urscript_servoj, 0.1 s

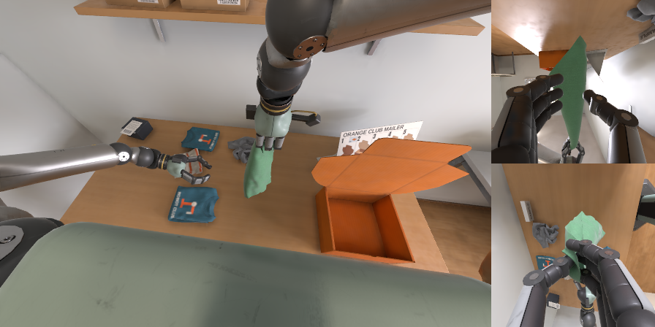R joints 131 14 -103 121 -71 21 16, 429 -13 1281, 20 -1 -98, -98 -1 -20, 0, tips 0 -4 144, 23 -1 145, 0 10 149, -23 -1 145. L joints 60 74 -99 102 -18 44 -61, 432 213 1048, 6 -92 -38, 99 1 14, 28, tips 0 24 145, 23 -23 147, 0 -22 147, -23 -22 147. Torso joints 918. Base. Head 7 57. Camera 124 11 1631, 53 7 -84, 13 -99 0
servoj([2.2885, 0.2484, -1.8035, 2.1064, -1.2346, 0.3739, 0.2858]) # right
rq_move(255) # right
set_thumb([0.000, -0.004, 0.144]) # right
set_index([0.023, -0.001, 0.145]) # right
set_middle([0.000, 0.010, 0.149]) # right
set_ring([-0.023, -0.001, 0.145]) # right
servoj([1.0477, 1.2917, -1.7284, 1.7735, -0.3085, 0.7744, -1.0623]) # left
rq_move(197) # left
set_thumb([0.000, 0.024, 0.145]) # left
set_index([0.023, -0.023, 0.147]) # left
set_middle([0.000, -0.022, 0.147]) # left
set_ring([-0.023, -0.022, 0.147]) # left
set_torso([0.918])
set_base([0.000, 0.000, 0.0000])
set_head([0.1288, 0.9992])

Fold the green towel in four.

set_thumb([0.000, 0.003, 0.140]) # right
set_index([0.023, -0.001, 0.144]) # right
set_middle([0.000, -0.002, 0.144]) # right
set_ring([-0.023, -0.001, 0.144]) # right
servoj([1.0458, 1.3335, -1.7345, 1.7706, -0.3248, 0.8144, -1.0944]) # left
rq_move(187) # left
set_thumb([0.000, 0.028, 0.145]) # left
set_index([0.023, -0.027, 0.147]) # left
set_middle([0.000, -0.026, 0.147]) # left
set_ring([-0.023, -0.026, 0.147]) # left
set_base([0.000, 0.000, -0.0004])
set_head([0.1300, 0.9983])
